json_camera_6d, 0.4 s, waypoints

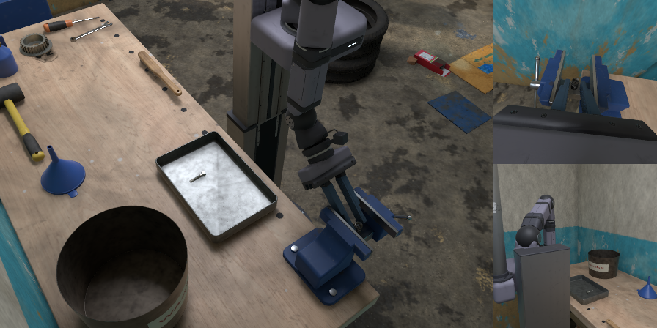R 250 134 1026, 46 89 4, -81 44 -39, 26. Camera 956, 3 -64 -76
{"arm": {"position": [0.250, 0.134, 1.026], "rotation": [0.370, -0.145, -0.918, -0.808, 0.438, -0.395], "gripper": 0.026}}

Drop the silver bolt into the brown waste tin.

{"arm": {"position": [0.196, 0.069, 1.052], "rotation": [0.365, -0.142, -0.920, -0.814, 0.431, -0.390], "gripper": 0.026}}
